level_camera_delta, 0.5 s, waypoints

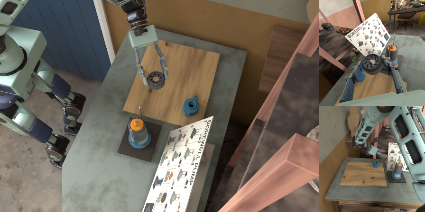R -36 1002 622, 28 54 -79, -95 1 -32, 65. Base. Camera 2054, -2 89 45, 100 2 0

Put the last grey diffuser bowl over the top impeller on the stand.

R431482353499547500490 B500500500
